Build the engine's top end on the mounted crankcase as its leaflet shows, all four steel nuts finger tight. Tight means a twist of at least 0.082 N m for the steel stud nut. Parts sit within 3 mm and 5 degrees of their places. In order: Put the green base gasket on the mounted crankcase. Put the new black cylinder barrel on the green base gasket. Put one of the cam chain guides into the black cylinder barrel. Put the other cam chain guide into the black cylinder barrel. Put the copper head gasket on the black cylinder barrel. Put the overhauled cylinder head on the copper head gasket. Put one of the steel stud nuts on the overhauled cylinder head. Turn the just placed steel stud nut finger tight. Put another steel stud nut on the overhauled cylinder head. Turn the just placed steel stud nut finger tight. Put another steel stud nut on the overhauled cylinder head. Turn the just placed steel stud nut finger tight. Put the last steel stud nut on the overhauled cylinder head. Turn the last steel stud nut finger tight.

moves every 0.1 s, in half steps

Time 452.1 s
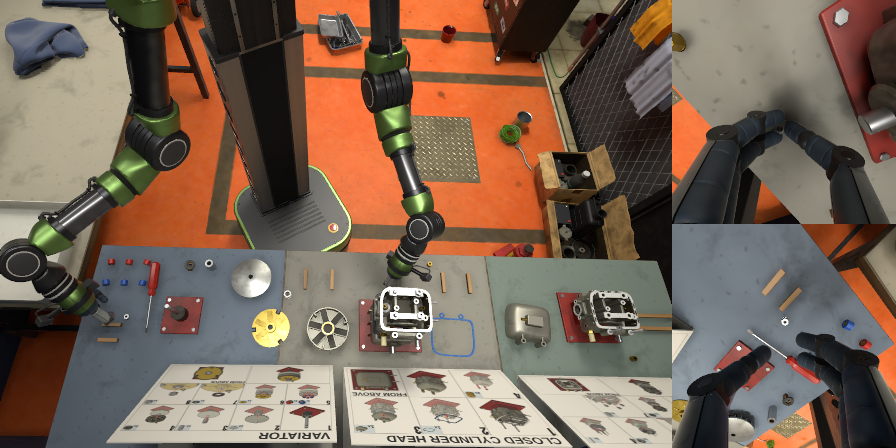C566 R371737299500600500426500567025t500478645i512520647m488520647e412677378 L554766329500600501441500419000t500509645i512492646m488492646e539673417

Lm500506498
L500500503
hold
hold
L500502503
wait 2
L500492503
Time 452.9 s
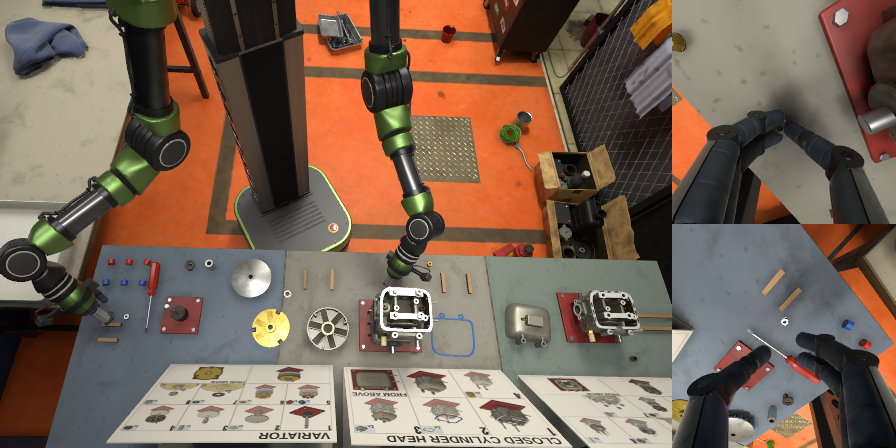C566 R371737299500600500426500567025t500478645i512520647m488520647e412677378 L554766329500600500441500419000t500508645i512492647m488492647e539673417

L500486503
L500480503
L502476501
L500476503
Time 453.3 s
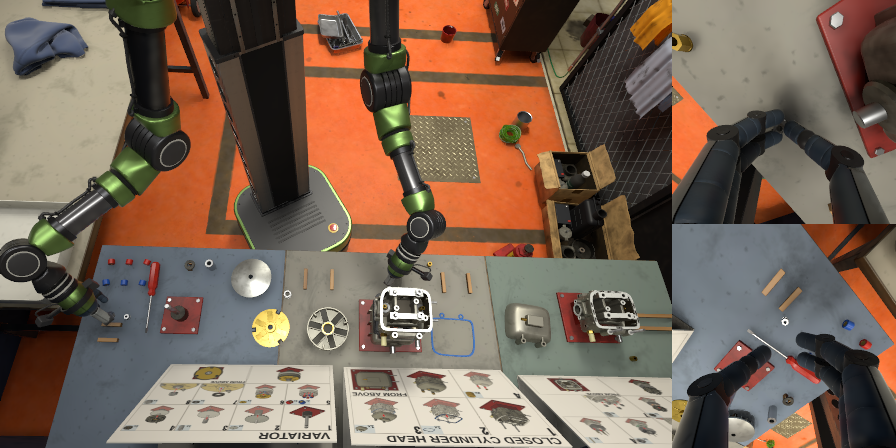C566 R371737299500600500426500567025t500478645i512520647m488520647e412677378 L554764329500600501441500419000t500508645i512492647m488492647e539674418

L500480503
L500486503
hold
hold
